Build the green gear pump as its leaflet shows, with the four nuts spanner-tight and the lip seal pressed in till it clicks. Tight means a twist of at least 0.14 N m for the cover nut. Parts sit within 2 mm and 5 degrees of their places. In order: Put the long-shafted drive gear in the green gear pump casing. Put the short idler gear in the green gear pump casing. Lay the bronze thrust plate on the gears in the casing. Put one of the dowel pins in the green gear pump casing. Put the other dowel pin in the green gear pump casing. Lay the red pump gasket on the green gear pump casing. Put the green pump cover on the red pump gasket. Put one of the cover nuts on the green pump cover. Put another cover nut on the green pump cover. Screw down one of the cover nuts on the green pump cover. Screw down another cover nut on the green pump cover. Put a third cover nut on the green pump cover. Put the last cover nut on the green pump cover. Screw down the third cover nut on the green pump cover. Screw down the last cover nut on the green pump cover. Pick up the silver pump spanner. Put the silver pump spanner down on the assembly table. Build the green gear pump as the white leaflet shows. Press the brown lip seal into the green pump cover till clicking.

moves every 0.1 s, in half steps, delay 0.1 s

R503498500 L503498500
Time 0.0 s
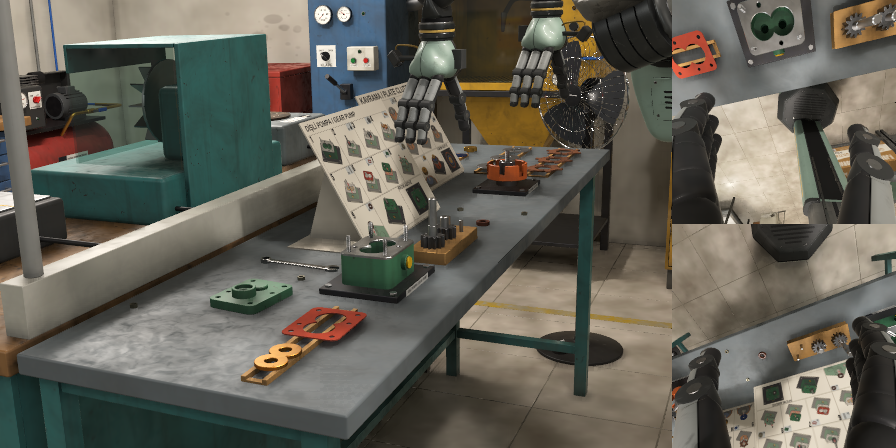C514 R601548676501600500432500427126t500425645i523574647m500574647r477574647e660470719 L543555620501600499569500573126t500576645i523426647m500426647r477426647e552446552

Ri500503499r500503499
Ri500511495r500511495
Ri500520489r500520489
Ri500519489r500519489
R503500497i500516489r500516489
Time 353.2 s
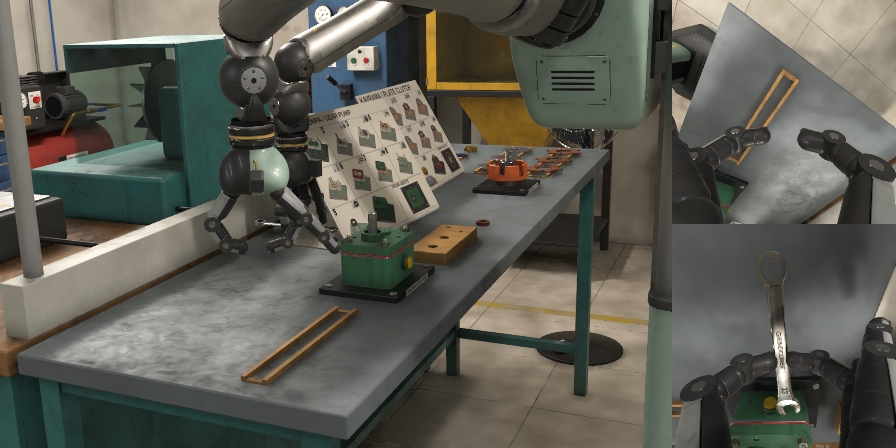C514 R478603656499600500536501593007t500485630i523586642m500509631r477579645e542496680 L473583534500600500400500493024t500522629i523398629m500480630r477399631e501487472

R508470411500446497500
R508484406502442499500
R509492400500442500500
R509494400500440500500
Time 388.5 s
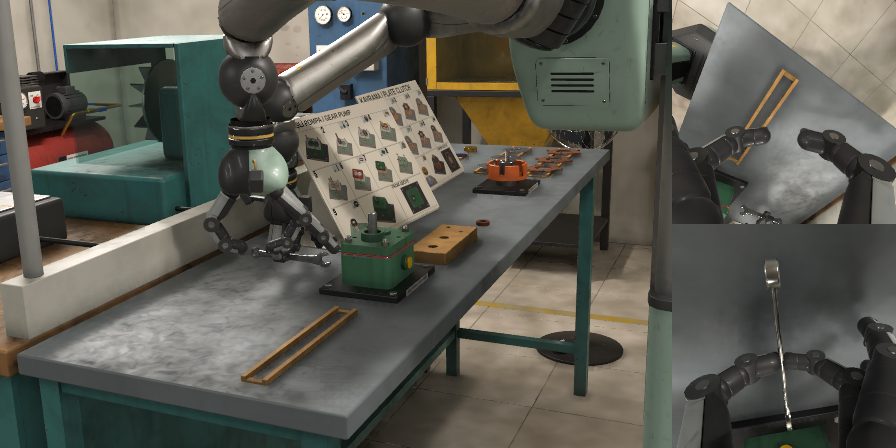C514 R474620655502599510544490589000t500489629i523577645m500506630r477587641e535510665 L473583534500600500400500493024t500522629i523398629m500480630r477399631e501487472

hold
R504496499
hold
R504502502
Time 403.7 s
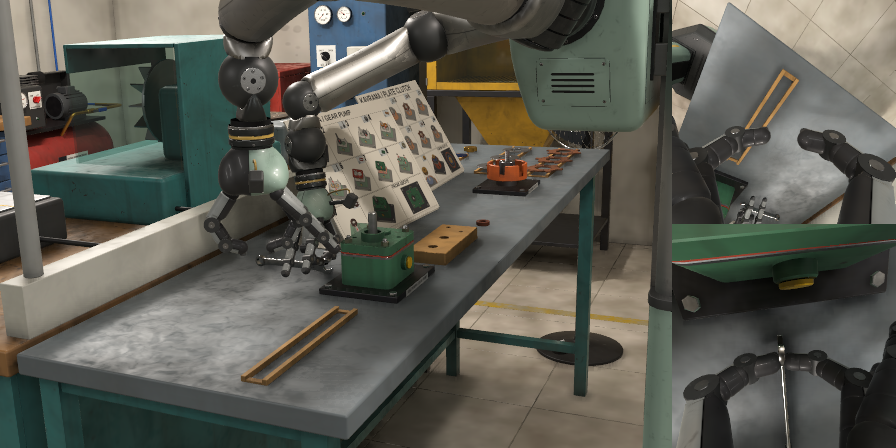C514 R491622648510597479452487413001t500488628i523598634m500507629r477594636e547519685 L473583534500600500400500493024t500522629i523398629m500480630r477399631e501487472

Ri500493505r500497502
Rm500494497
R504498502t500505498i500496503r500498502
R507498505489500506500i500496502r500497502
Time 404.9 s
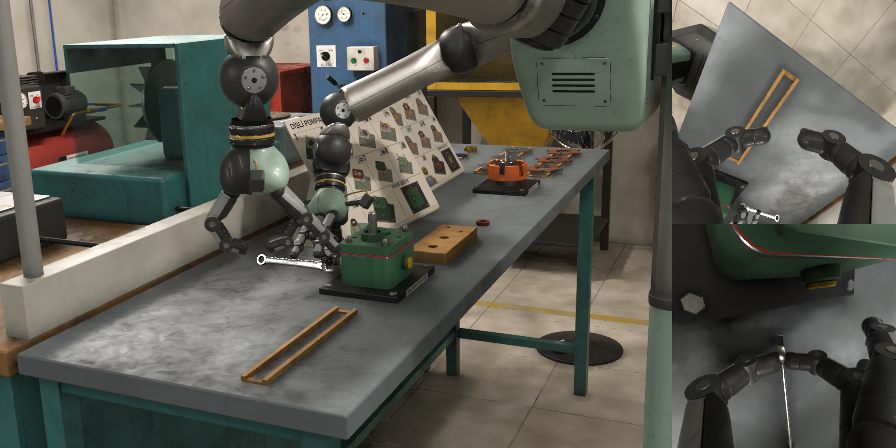C514 R492621650492583445459447426001t500489629i523581644m500507630r477584643e565526701 L473583535500600500400500493024t500522629i523398629m500480630r477399631e501487472

hold
R505498503502500499500t500503498i500499500m500495497
R507498505t500501499i500501500m500498499r500499500
R504496505504500499500t500499500m500501500r500499501
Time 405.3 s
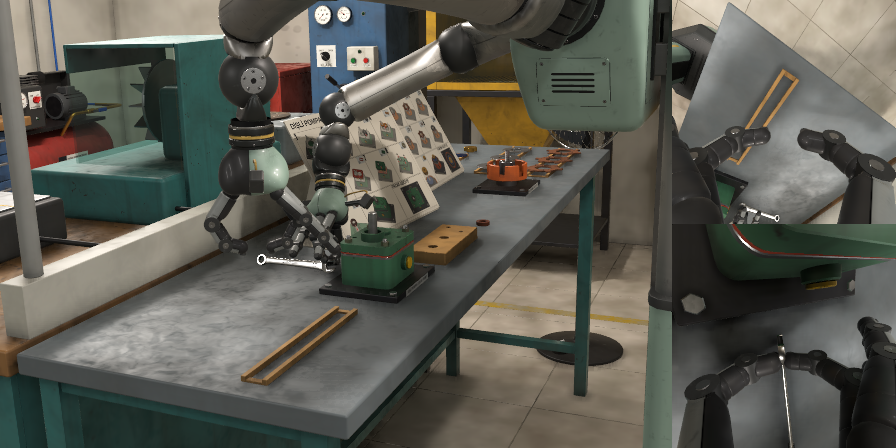C514 R492621650492584446459448425001t500488629i523578645m500507630r477588640e565526701 L473583534500600500400500493024t500522629i523398629m500480630r477399631e501487472

R505496506504500499500
R505496506503500497500t500499500m500501500
R505496506503500497500t500499500
R499492506509496498500t500497500m500503500
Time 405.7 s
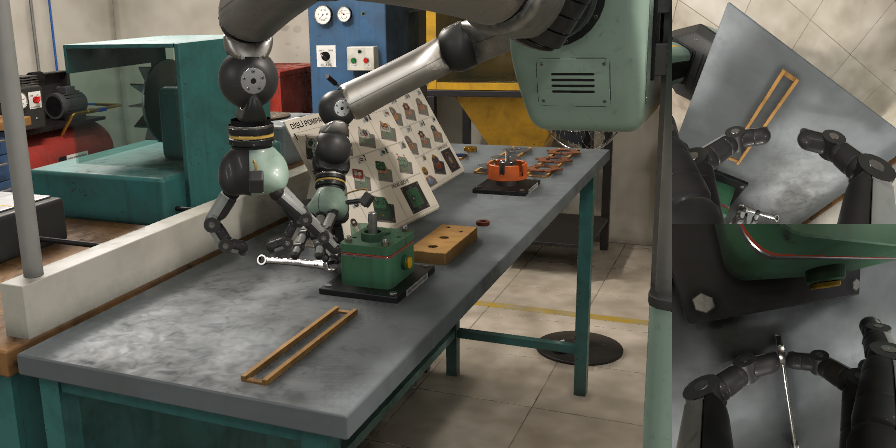C514 R493621652494585448458450424004t500487629i523579645m500509631r477585642e565526701 L473583534500600500400500493024t500522629i523398629m500480630r477399631e501487472

R495488507516494497500t500492500i500507496m500508500r500507495
R489482506523488497500t500490501i500515491m500511500r500509494
R487478506529484497500t500492500i500516490r500514490
R482476507533484499500t500496500i500514490
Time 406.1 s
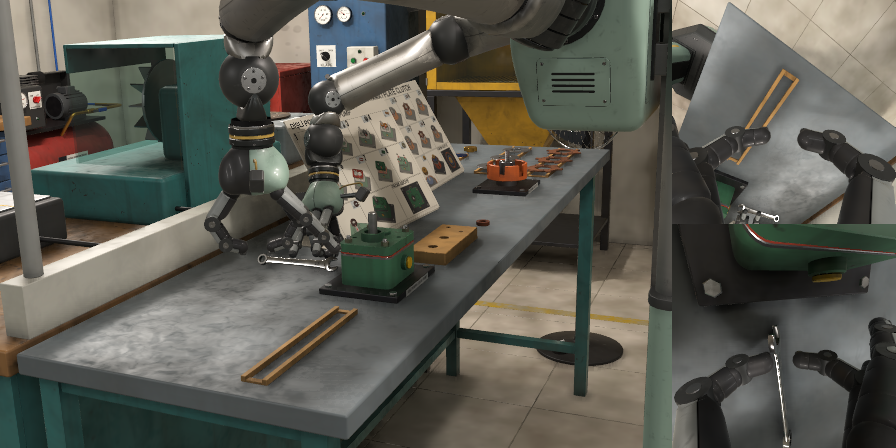C514 R491619653498592460463462415020t500480629i523589640m500517630r477590639e560522699 L473583534500600500400500493024t500522629i523398629m500480630r477399631e501487472

R484476508533484499500r500506495
R485476507533484499500i500506494m500501500r500504497e455460457
R486478509530486499500i500504496r500504497
R492486506518492500500r500507494
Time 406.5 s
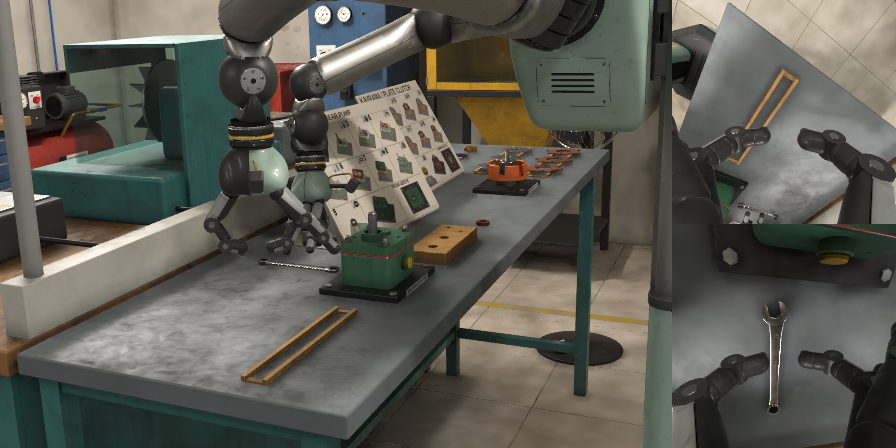C514 R487614655502599483474484405026t500477629i523600631m500521631r477597634e551513691 L473583534500600500400500493024t500522629i523398629m500480630r477399631e501487472

R500494503r500504496
Rr500502498
R504498502500500500500r500501499
R503492500
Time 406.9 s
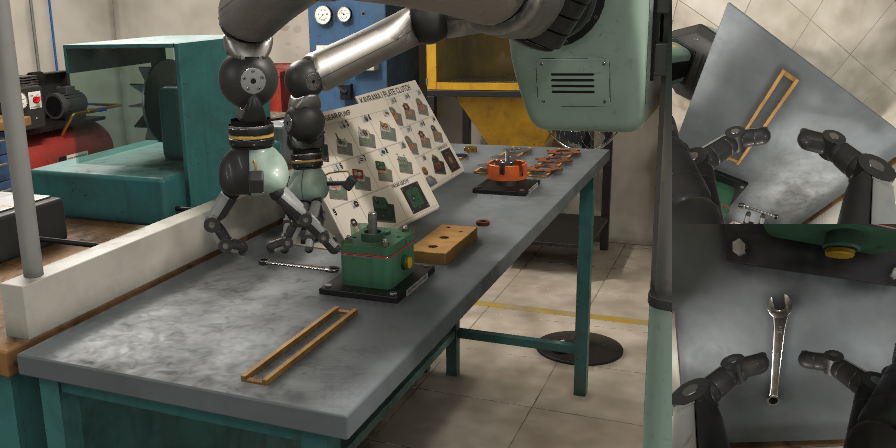C514 R486613656502599489476490404026t500477629i523602629m500521631r477602630e548511689 L473583534500600500400500493024t500522629i523398629m500480630r477399631e501487472

R502464499500496500500i500501500
R500434500500490500500
R498428501502470499500
R500436503502450499500
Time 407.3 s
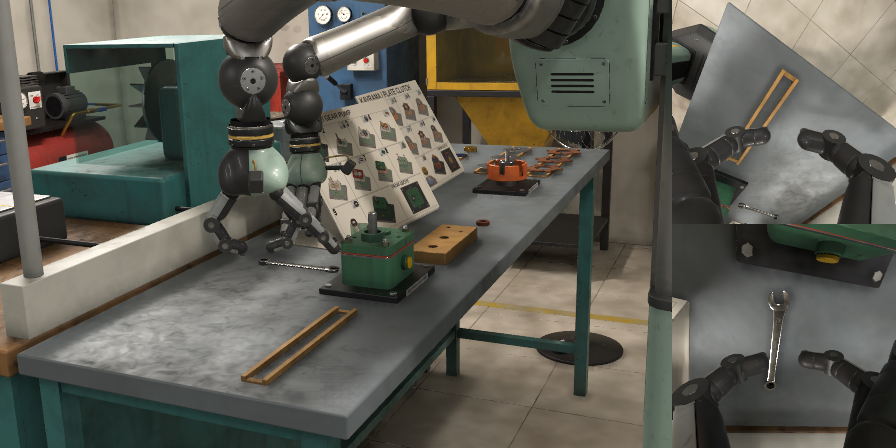C514 R486604656503599489482490402026t500477629i523603629m500521631r477603629e548506689 L473583534500600500400500493024t500522629i523398629m500480630r477399631e501487472

R497456503502436499500
R495482504502430499500
R495498504503428500500e477478462
R495506504503430500500
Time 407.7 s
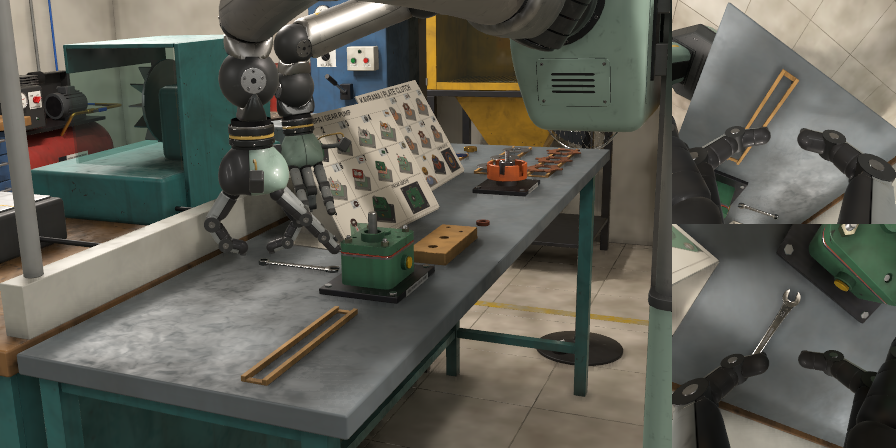C514 R484597657508599494531491405026t500477629i523603629m500521631r477603629e545498685 L473583534500600500400500493024t500522629i523398629m500480630r477399631e501487472

R495506504503430500500
R497506503503430500500
R498506504501430502500
R498508504501428502500
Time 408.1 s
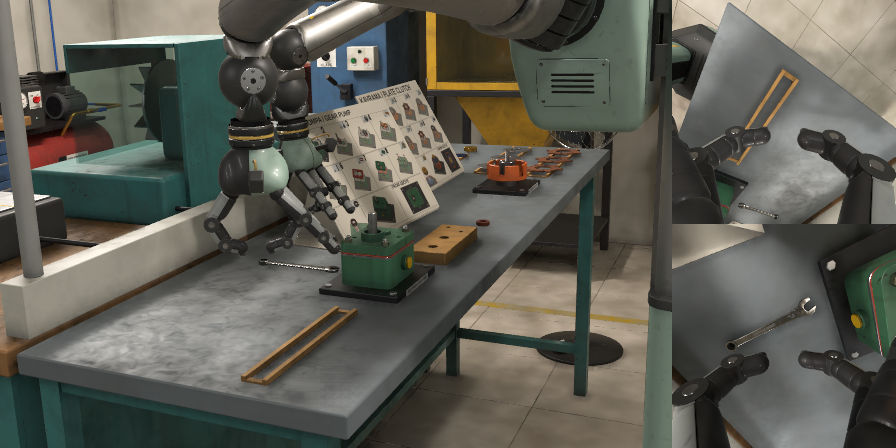C514 R483598657509600500575493434026t500477629i523603629m500521631r477603629e541494679 L473583534500600500400500493024t500522629i523398629m500480630r477399631e501487472

R498508504501430502500
R495508504501430502500
R497508505501430502500e495498491
R498508504500430503500e499504498
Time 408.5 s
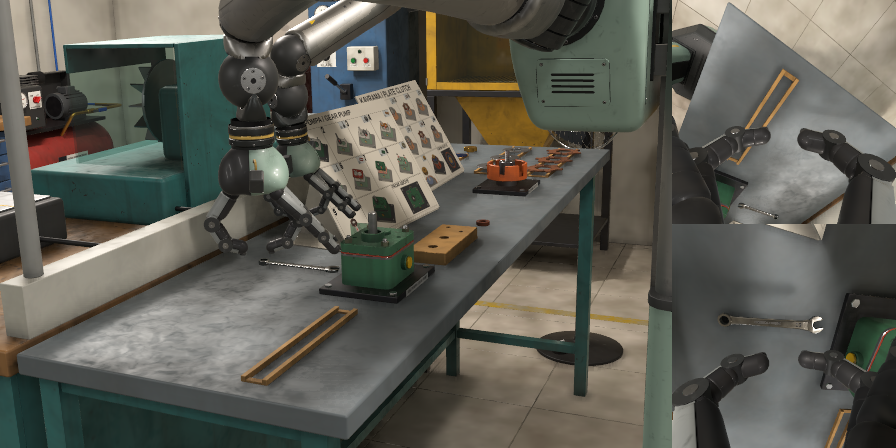C514 R482601658507600505598494482026t500477629i523603629m500521631r477603629e540492676 L473583534500600500400500493024t500522629i523398629m500480630r477399631e501487472

R498508504500428503500e502506506
R499506506500428503500e502506506
R498506504500430503500e502506506
R498508504500432503500
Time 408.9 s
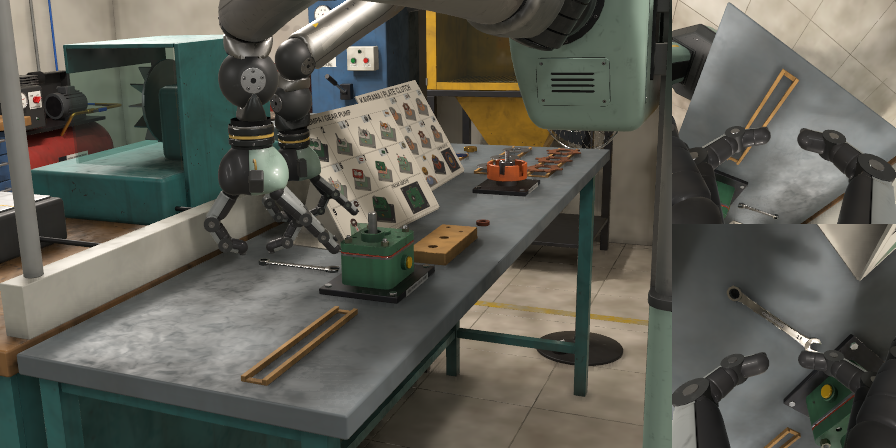C514 R480603659501600507594496535026t500477629i523603629m500521631r477603629e540492677 L473583534500600500400500493024t500522629i523398629m500480630r477399631e501487472

R498508504500430503500e504508507
R497510505498430501500e506516513
R498524507498432501500e504526512
R497538505498436501500e499530506
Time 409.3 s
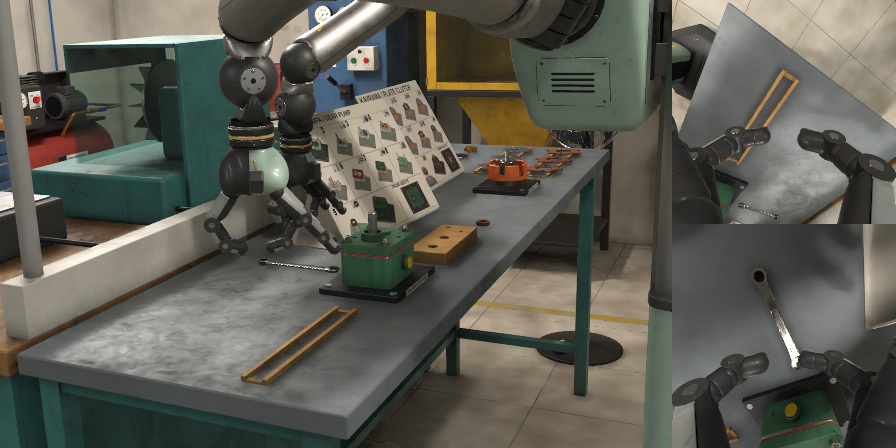C514 R479605660496600505563498578026t500477629i523603629m500521631r477603629e542493680 L473583534500600500400500493024t500522629i523398629m500480630r477399631e501487472

R500552503498456501500e493534495
R501552502500480503500e494534489
R503532500501494502500
R503508500500498500500
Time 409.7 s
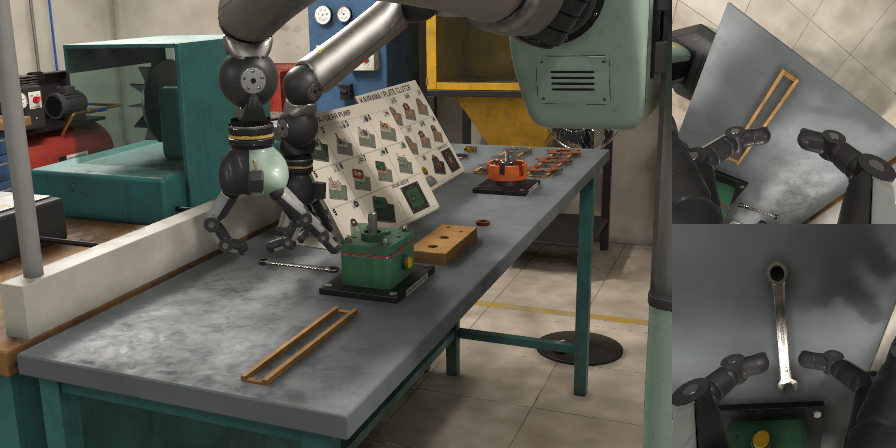C514 R478616660494600503540499592026t500477629i523603629m500521631r477603629e541500680 L473583534500600500400500493024t500522629i523398629m500480630r477399631e501487472

hold
hold
R501526502498502494500e492540484
R500552503496502488500e486568467
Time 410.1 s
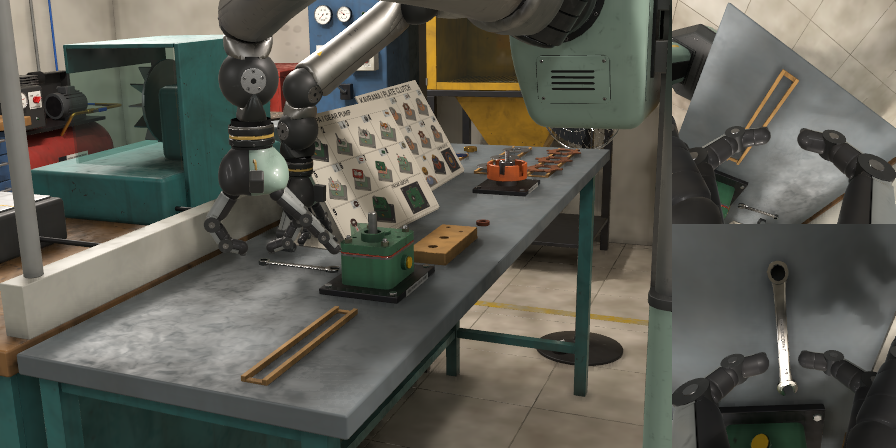C514 R478617660495600503539499592026t500477629i523603629m500521631r477603629e541501679 L473583534500600500400500493024t500522629i523398629m500480630r477399631e501487472

R504552502495502491500e487560472
R501526502e496532485
R506512501500500500500
R506502501
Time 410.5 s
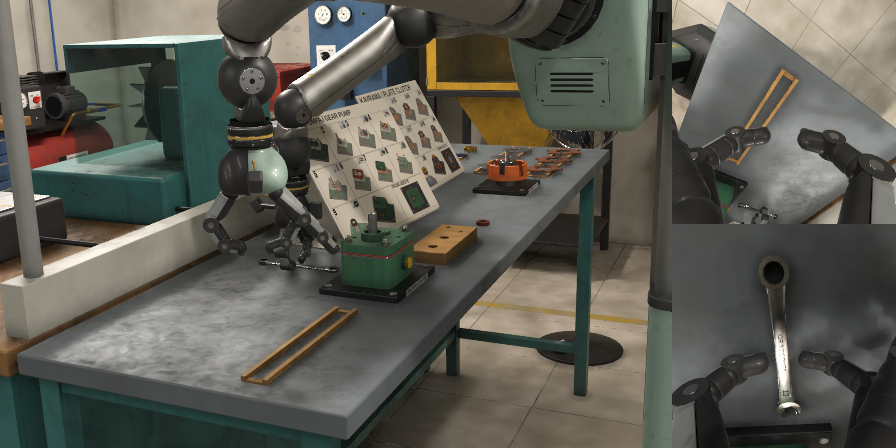C514 R478626660500600501540499591026t500477629i523603629m500521631r477603629e539511675 L472583534500600500400500493024t500522629i523398629m500480630r477399631e501487472

hold
hold
hold
hold
hold
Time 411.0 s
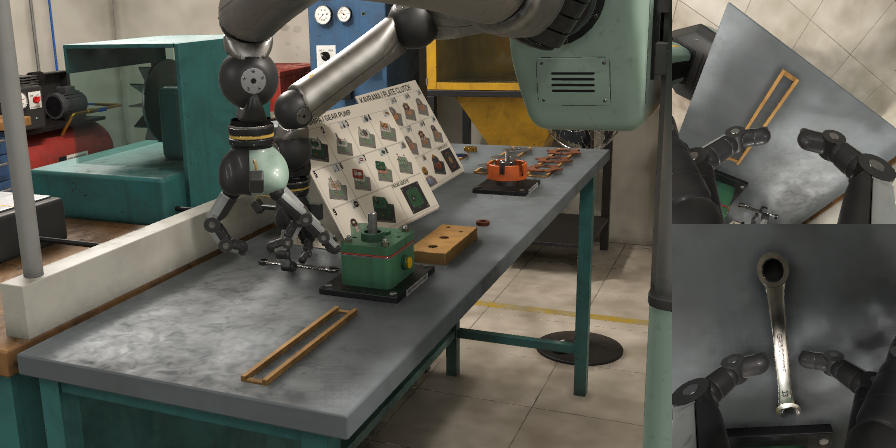C514 R478626660500600501540499592026t500477629i523603629m500521631r477603629e539512675 L473583534500600500400500493024t500522629i523398629m500480630r477399631e501487472

R501500502
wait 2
R503500500t500501500m500498500
R503502500t500505500m500495500
hold
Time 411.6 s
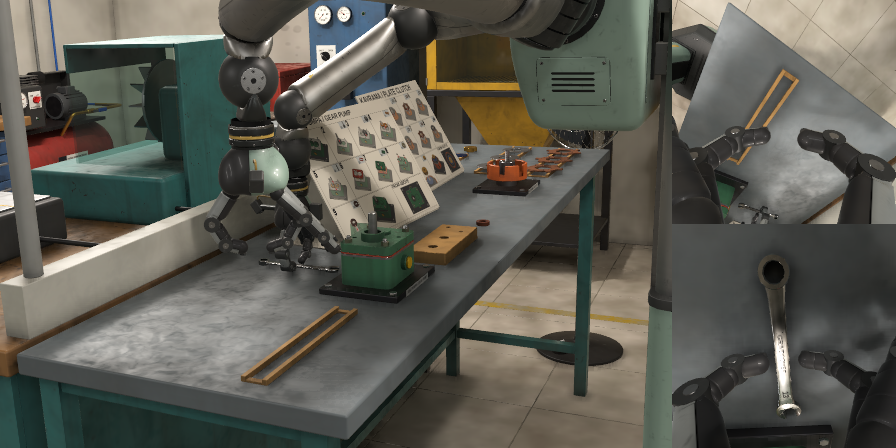C514 R478626660500600501540499592026t500477629i523603629m500521631r477603629e539512675 L473583534500600500400500493024t500522629i523398629m500480630r477399631e501487472

R504502502m500495500
Rt500503500m500495500
Rm500495500
Rt500503500m500495500
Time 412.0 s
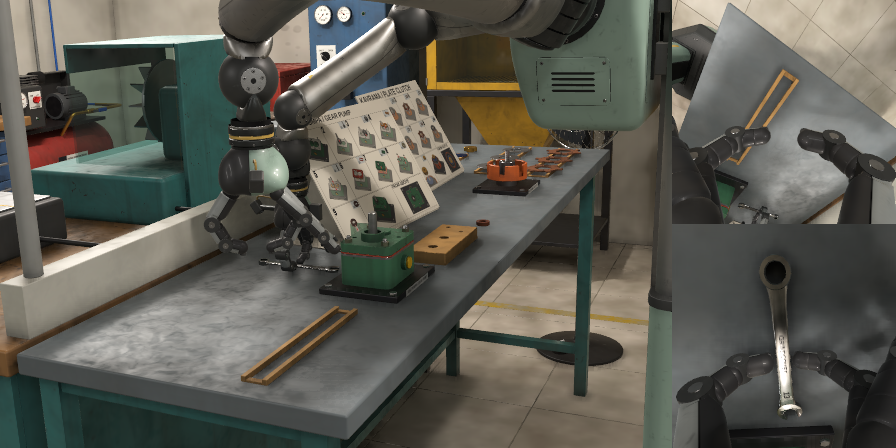C514 R478626660500600501540499592015t500482628i523603629m500514630r477603629e539512674 L473583534500600500400500493024t500522629i523398629m500480630r477399631e501487472

R504502502t500503501m500495501
Rt500504501m500498501
Rt500500499m500498499r500499501
Rt500501499i500498502m500496497r500496504
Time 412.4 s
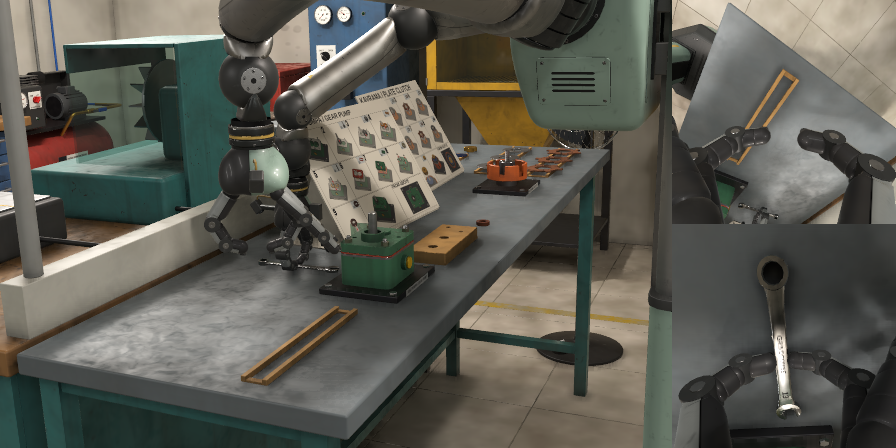C514 R478626660500600501540499592009t500484629i523603629m500511631r477603629e539512674 L473583534500600500400500493024t500522629i523398629m500480630r477399631e501487472

Ri500496504r500494505
Rt500503499i500495504m500495498
Ri500496503r500496503
Ri500496503r500495504
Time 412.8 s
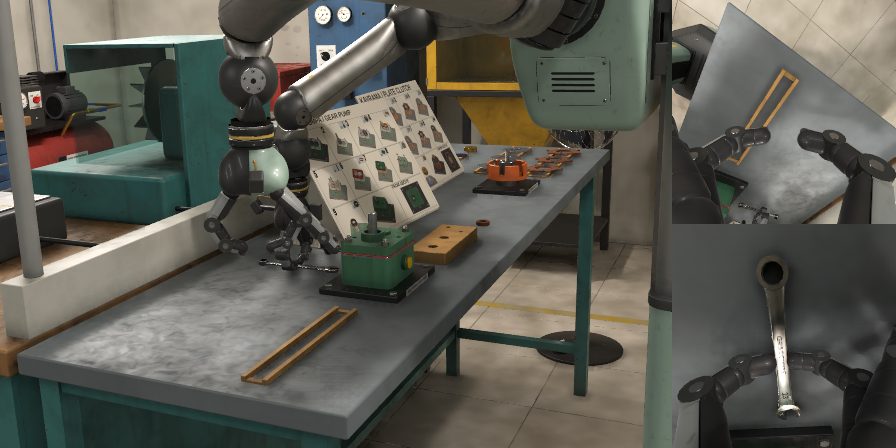C514 R478626660500600501540499592008t500484628i523599633m500510630r477599632e539512674 L473583534500600500400500493024t500522629i523398629m500480630r477399631e501487472

R503498500i500494504r500494504
R503496500
R503492500i500494504r500495504
R503490497
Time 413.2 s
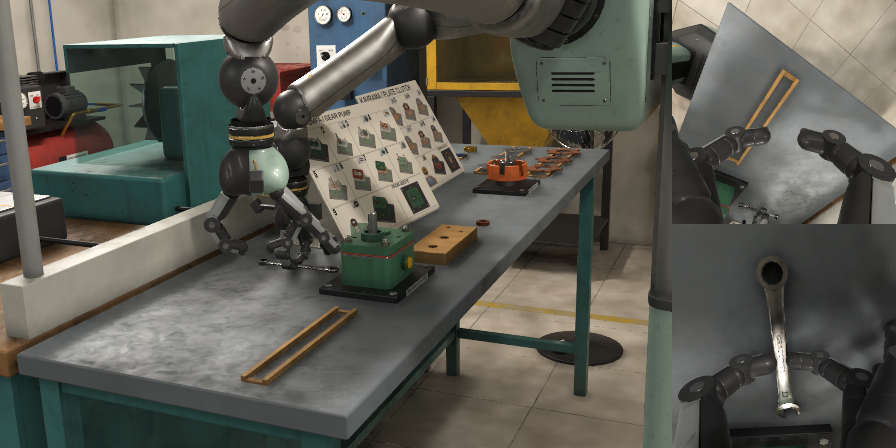C514 R478626661500600501540499592007t500484628i523595635m500510630r477595635e539512674 L473583534500600500400500493024t500522629i523398629m500480630r477399631e501487472

R503486497
R503484497
R500482497t500503499m500495498r500501499
R500482497
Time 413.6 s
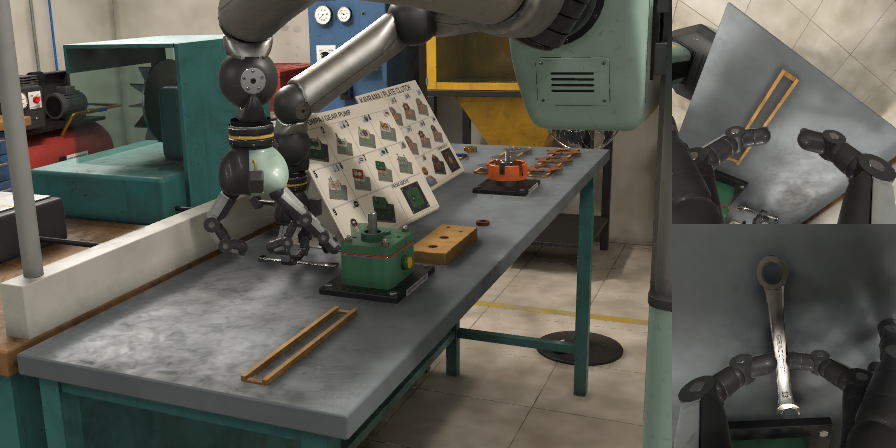C514 R478623660500600501540499592007t500484628i523591638m500509630r477592638e539510675 L473583534500600500400500493024t500522629i523398629m500480630r477399631e501487472

R502486499
R503494500t500504498r500499501
hold
hold
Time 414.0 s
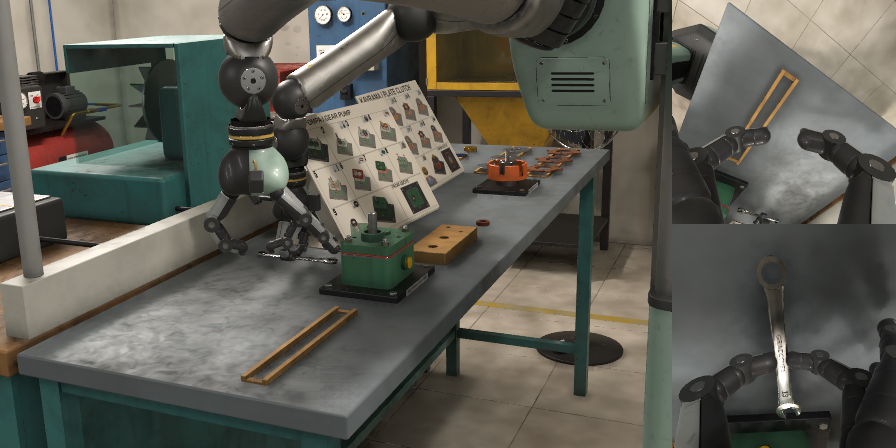C514 R477621659500600501540499592007t500485629i523591638m500509631r477593637e539509675 L473583534500600500400500493024t500522629i523398629m500480630r477399631e501487472

R503496500m500494497r500501499
R503492500
R503490500i500498501r500501499
R503492500r500498501
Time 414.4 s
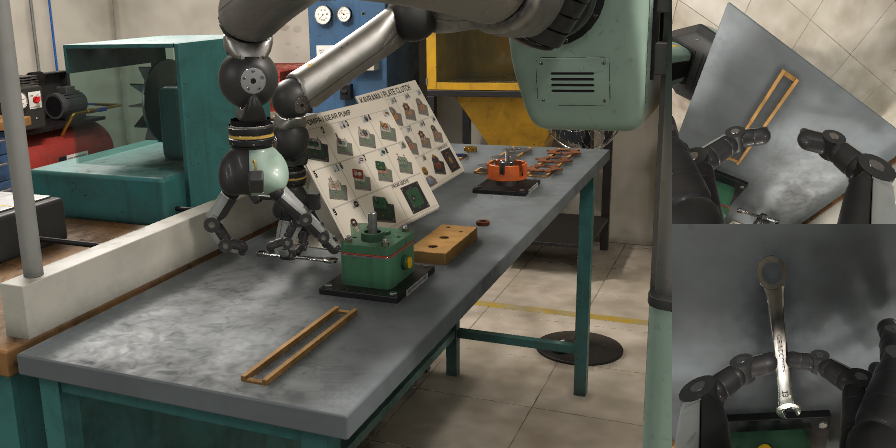C514 R477621659500600501540499592007t500485629i523591638m500509631r477593637e539508675 L473583534500600500400500493024t500522629i523398629m500480630r477399631e501487472

Ri500498501r500497502
Ri500499501r500497502
Ri500499501r500497502
hold
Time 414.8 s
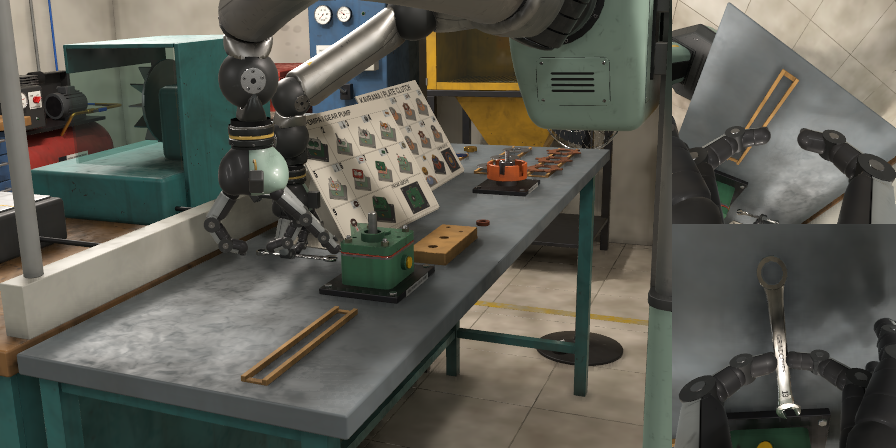C514 R477620659500600501540499592007t500485629i523589639m500509631r477590639e539508675 L473583534500600500400500493024t500522629i523398629m500480630r477399631e501487472

R504494499i500499501r500498501
R507470499502500499500
R512444498502498499500
R522430492503494497500
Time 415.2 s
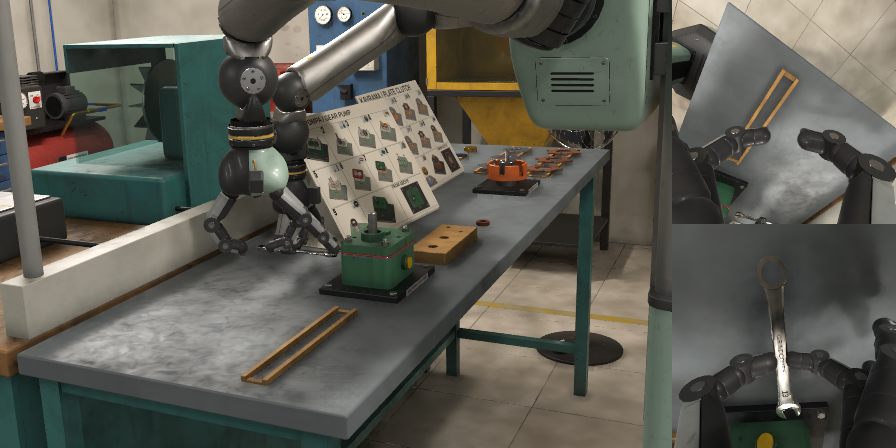C514 R478616659501600502540498592007t500485629i523588640m500509631r477588640e539506676 L473583534500600500400500493024t500522629i523398629m500480630r477399631e501487472

R535428487506492498500
R543428483507490496500
R544438485509488495500
R528480490
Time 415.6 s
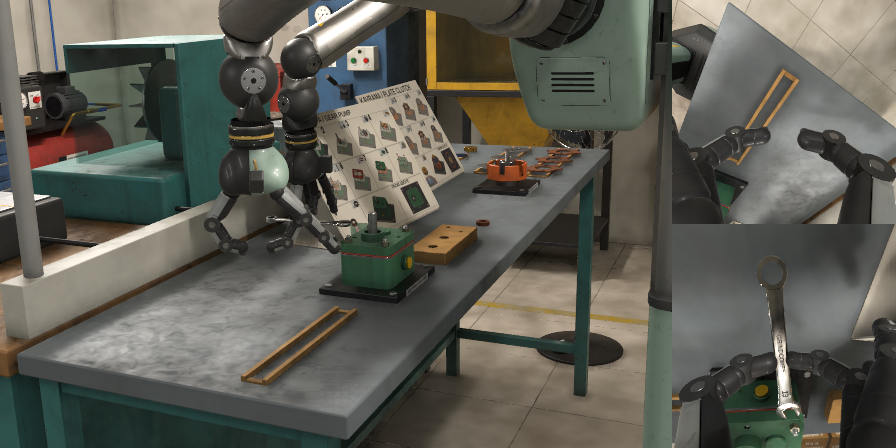C514 R485601656502600507534493594007t500485629i523588640m500509631r477588640e542494681 L473583534500600500400500493024t500522629i523398629m500480630r477399631e501487472

R512518496
R506524501
hold
R503498500500498500500
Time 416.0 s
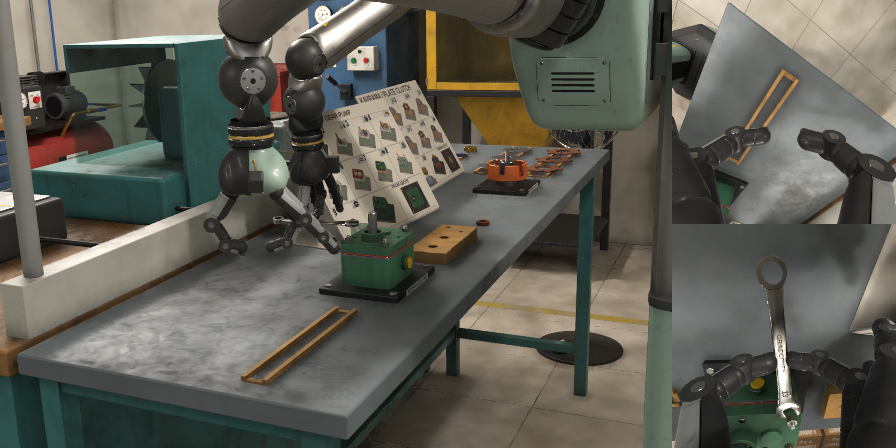C514 R487603655503600508532491594007t500485629i523588640m500509631r477588640e542493681 L473583534500600500400500493024t500522629i523398629m500480630r477399631e501487472

hold
R503498500500500500500
hold
R504498502
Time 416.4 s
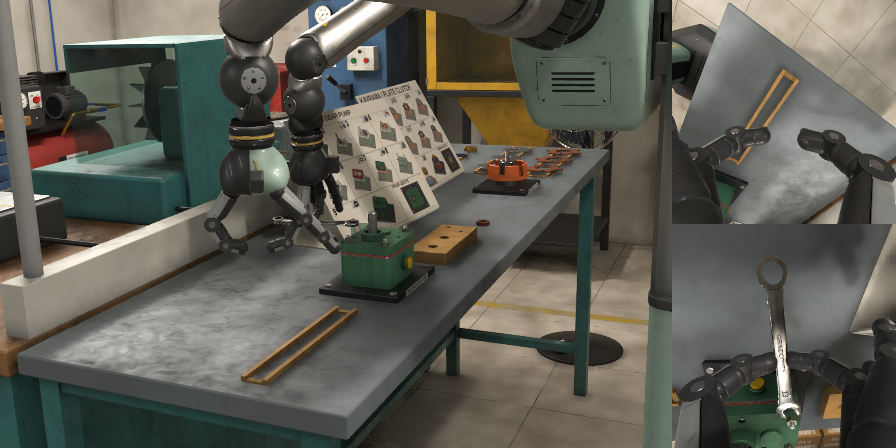C514 R487603655503600508531491595007t500485629i523588640m500509631r477588640e542493680 L473583534500600500400500493024t500522629i523398629m500480630r477399631e501487472

R507498499498500501500
R511498494
R512498493497500503500
R512500493496500501500
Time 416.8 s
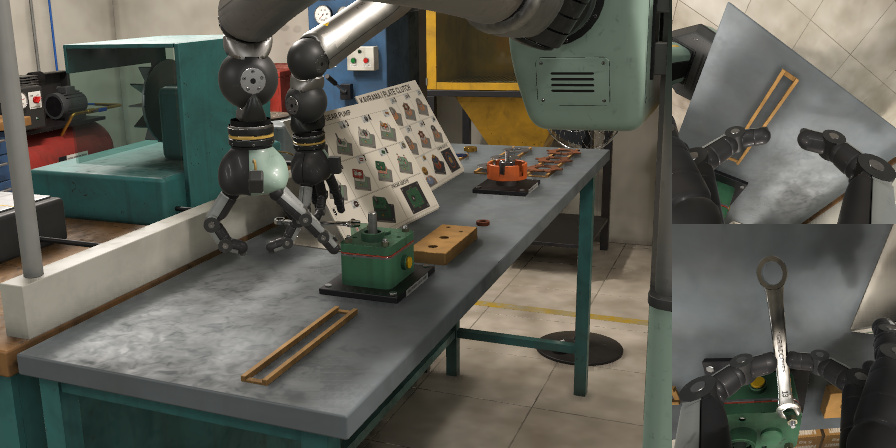C514 R488603654503600508531492595007t500485629i523588640m500509631r477588640e543493681 L473583534500600500400500493024t500522629i523398629m500480630r477399631e501487472

R511500494
R512500496498500501500
R512500498
R510500500
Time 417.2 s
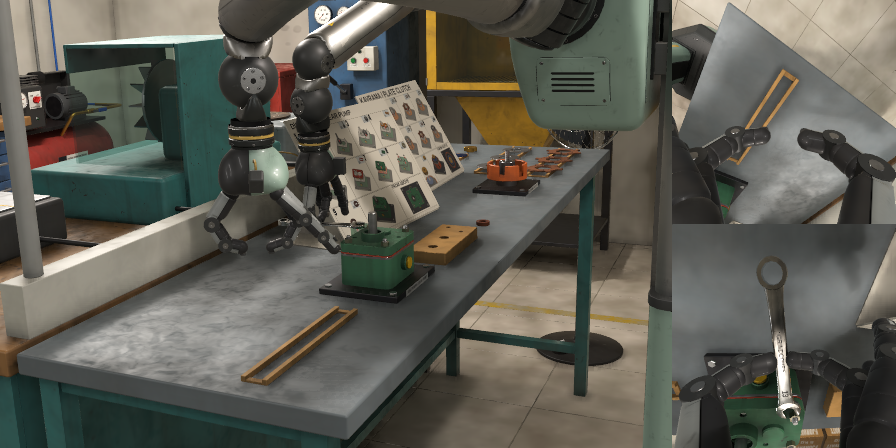C514 R490603653502600506531494595007t500485629i523588640m500509631r477588640e544493683 L473583534500600500400500493024t500522629i523398629m500480630r477399631e501487472

hold
R507498499
hold
R506498501
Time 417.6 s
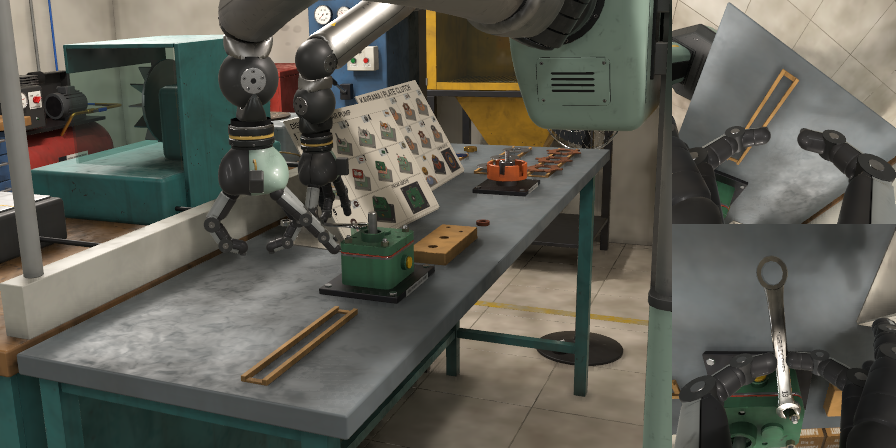C514 R491603653502600506531494595007t500485629i523588640m500509631r477588640e544493684 L473583534500600500400500493024t500522629i523398629m500480630r477399631e501487472

R506498501
R506498501
R506498501
Rt500505498i500497501m500493496r500497502
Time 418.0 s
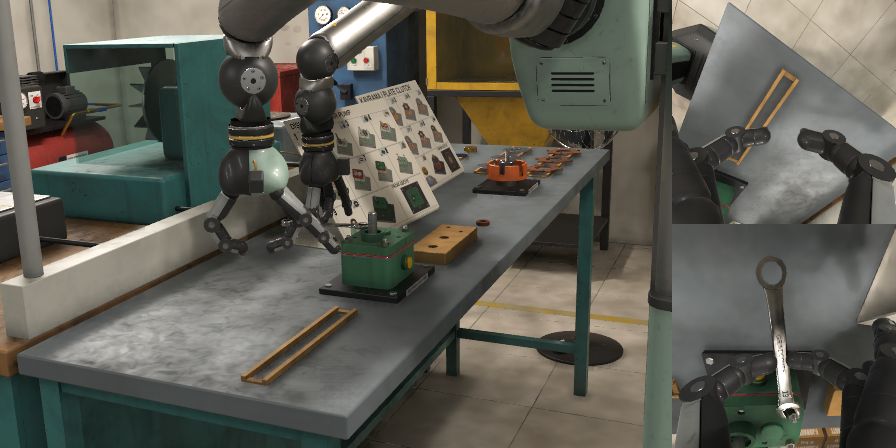C514 R492603653502600506531494595007t500485629i523588640m500509631r477588640e545493684 L473583534500600500400500493024t500522629i523398629m500480630r477399631e501487472

R507498499i500496502m500492496r500495503
Ri500494503m500491495r500494503
R503498500i500495503m500493496
Rt500504498i500499501r500499500
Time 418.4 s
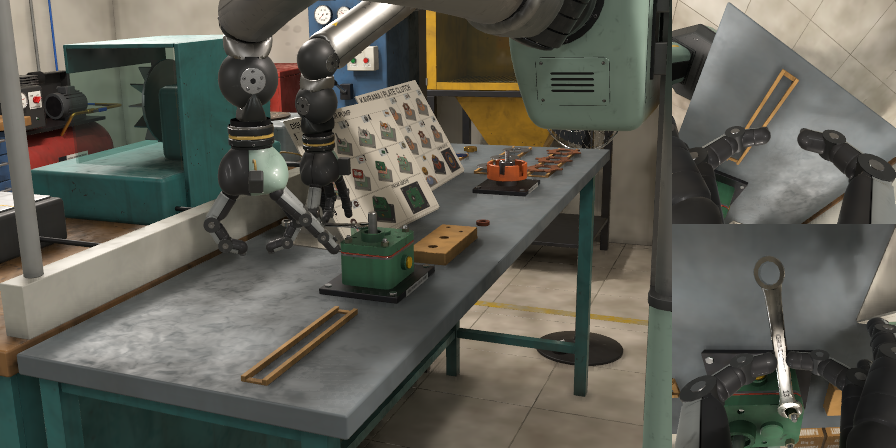C514 R492603653502600506531494595007t500485629i523583642m500509631r477583643e545493684 L473583534500600500400500493024t500522629i523398629m500480630r477399631e501487472

Ri500503499r500503498
Ri500504498r500505498
hold
Ri500503498m500494497r500503499
hold
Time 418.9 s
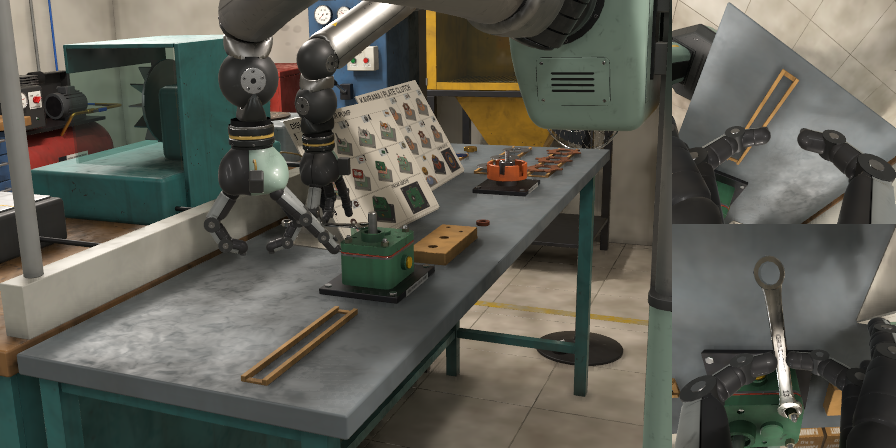C514 R492603653502600506531494595007t500485629i523585642m500509631r477586641e545493684 L473583534500600500400500493024t500522629i523398629m500480630r477399631e501487472

R503498503500502500500
R505498506500504500500r500502499
R506498508498504501500
R505498509498506501500r500502498
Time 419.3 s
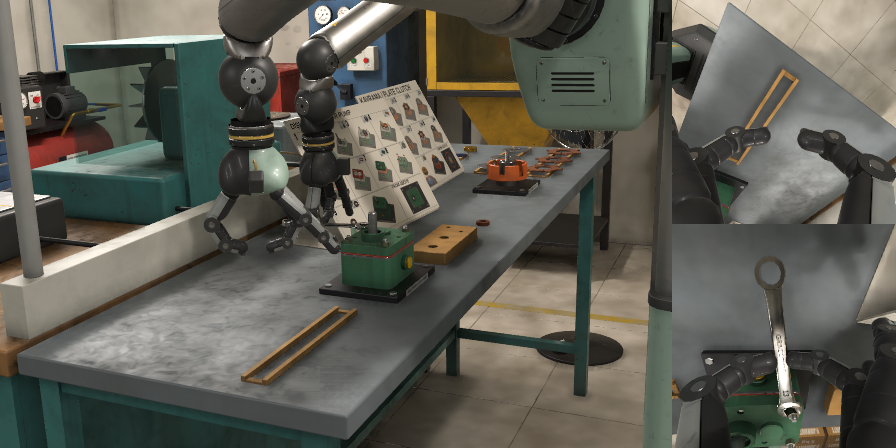C514 R492603653502600506533494594007t500485629i523588640m500509631r477588640e545493685 L473583534500600500400500493024t500522629i523398629m500480630r477399631e501487472

R506498511500508500500r500503498
R508498509500512500500
R508498509500514500500r500499500
R509498508500512500500r500502499
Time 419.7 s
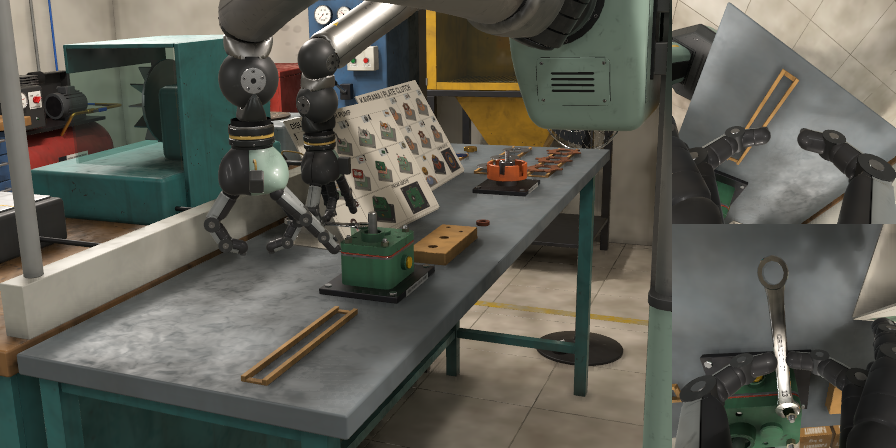C514 R493603655502600505539494592007t500485629i523588640m500509631r477592638e546494686 L473583534500600500400500493024t500522629i523398629m500480630r477399631e501487472

R508498506500510500500m500493496r500501499
R508498506500510500500m500494496r500499501
hold
R506498501r500499501
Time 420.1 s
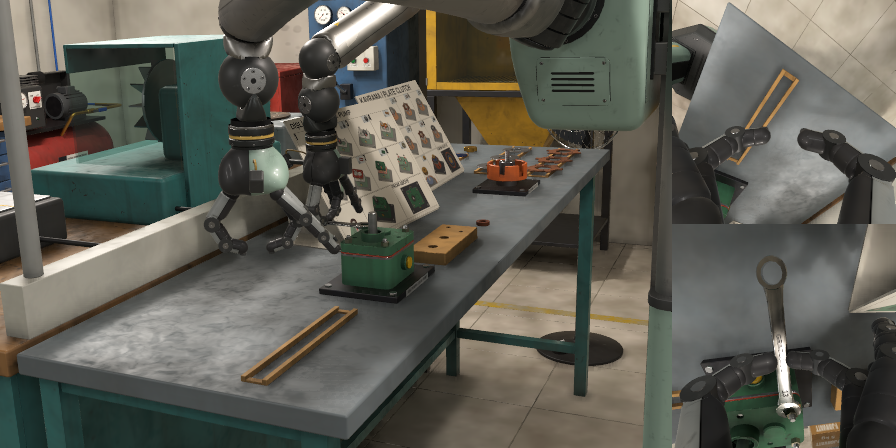C514 R494603657503600505546494588007t500485629i523588640m500509631r477592638e547494688 L473583534500600500400500493024t500522629i523398629m500480630r477399631e501487472

Rr500502499
R506498501
R506498501r500502498
R506498498
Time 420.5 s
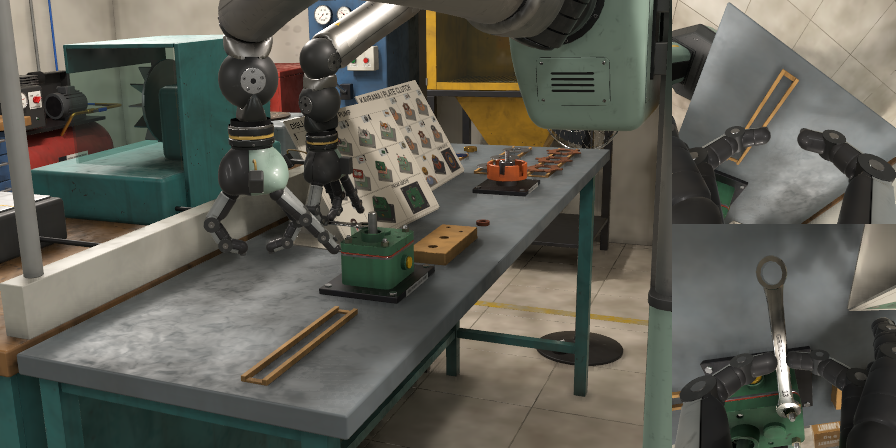C514 R494603657503600505547494588007t500485629i523588640m500509631r477592638e547494688 L473583534500600500400500493024t500522629i523398629m500480630r477399631e501487472

R507498499
R509498498
R509498498
R509500498
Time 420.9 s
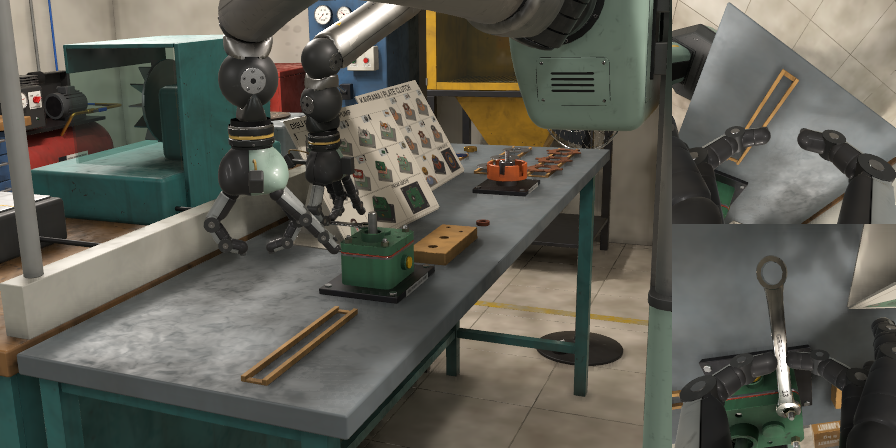C514 R495603656503600505547494588007t500485629i523588640m500509631r477589640e547494688 L473583534500600500400500493024t500522629i523398629m500480630r477399631e501487472

R510500500t500505498i500499501m500493496r500504497
R510498500t500505497i500496502m500492495r500503498
Rt500506497m500491495r500502499
Ri500496502r500501499
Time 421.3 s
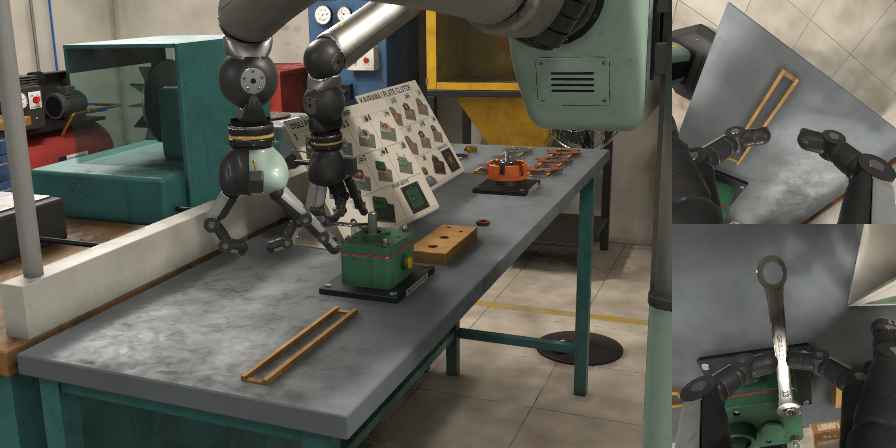C514 R496604656503600505547494588007t500485629i523586641m500510631r477589640e548494689 L473583534500600500400500493024t500522629i523398629m500480630r477399631e501487472

R503498500i500495502
Ri500495502r500499501
R503498500500502500500i500496502r500496502
R507498505500508500500
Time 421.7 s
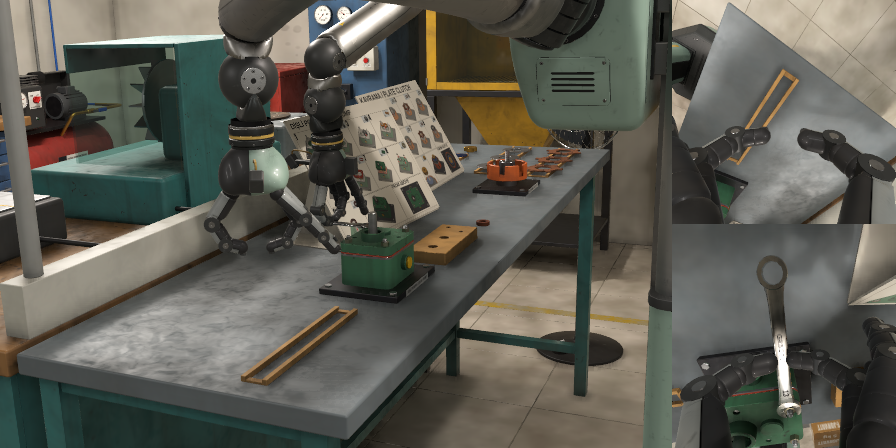C514 R496604656503600505547494588007t500485629i523580644m500510631r477590639e548494689 L473583534500600500400500493024t500522629i523398629m500480630r477399631e501487472

R509498511498516501500
R510498512498520501500i500499501r500496502
R511498514500520500500r500495503
R511498514502520499500
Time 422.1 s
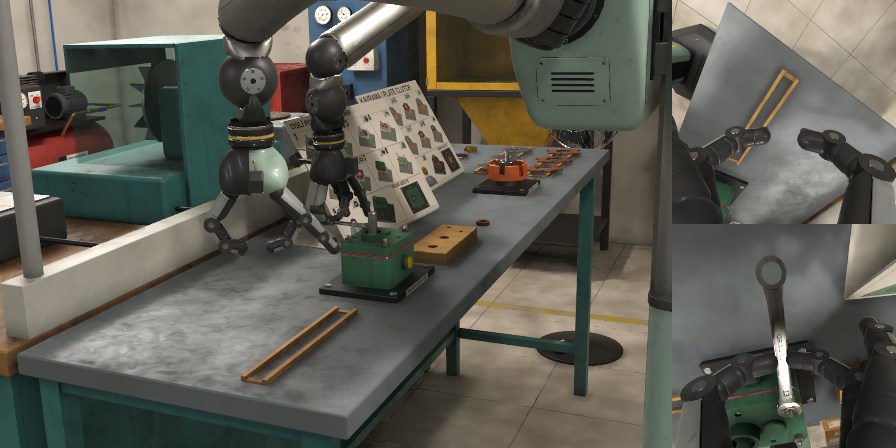C514 R497603658503600504555495583007t500485629i523579645m500510632r477585642e549495691 L473583534500600500400500493024t500522629i523398629m500480630r477399631e501487472

R513498513500518500500
R510498510500512500500
hold
R507498505
